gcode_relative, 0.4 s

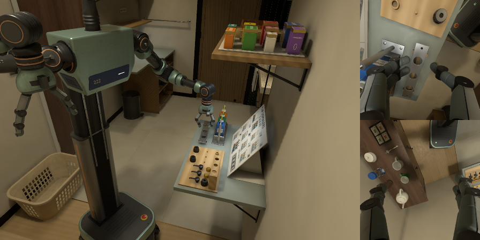R 331 -395 551, 0 0 -100, 0 100 0, 126, tips 0 -75 146, 12 74 147, -12 74 147. L 388 457 133, 0 0 -100, -82 -57 0, 38, tips 0 28 146, 12 -27 147, -12 -27 146. Base. Camera 940 -649 882, -48 72 -51, 82 57 3

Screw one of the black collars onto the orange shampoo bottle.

T1 G91 G1 X0.2 Y-0.8 Z-0.2
T2 G91 G1 X10.7 Y-82.8 Z-37.3 A0.1 B0.0 C-6.0 S38.3
